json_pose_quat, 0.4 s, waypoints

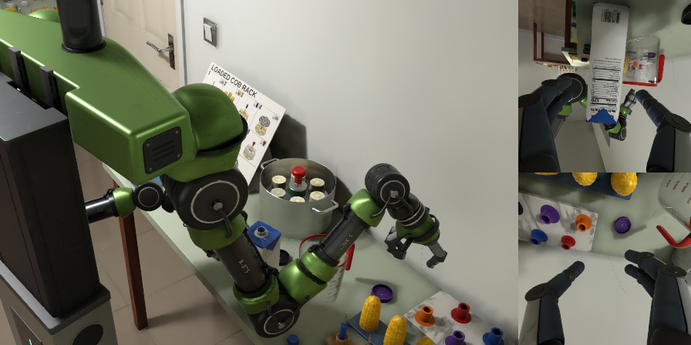R 524 -420 1065, 34 6 -94, -17 98 0, 58, tips 0 -38 146, 12 36 147, -12 37 146. L 308 -59 1013, 9 -94 -34, 100 9 1, 93, tips 0 56 146, 12 -54 147, -12 -54 147. Base. Camera -380 -765 1902, 61 55 -57, 69 -72 3
{"right": {"position": [0.524, -0.420, 1.065], "rotation": [0.174, -0.086, 0.981, 0.014], "gripper": 0.058, "thumb": [0.000, -0.038, 0.146], "index": [0.012, 0.036, 0.147], "middle": [-0.012, 0.037, 0.146]}, "left": {"position": [0.308, -0.059, 1.013], "rotation": [0.425, 0.554, 0.603, -0.385], "gripper": 0.093, "thumb": [0.000, 0.056, 0.146], "index": [0.012, -0.054, 0.147], "middle": [-0.012, -0.054, 0.147]}, "base": [0.000, 0.000, 0.000]}

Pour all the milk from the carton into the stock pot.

{"right": {"position": [0.523, -0.421, 1.066], "index": [0.012, 0.037, 0.147], "middle": [-0.012, 0.038, 0.147]}, "left": {"position": [0.314, -0.109, 0.993], "gripper": 0.092, "thumb": [0.000, 0.055, 0.146]}}
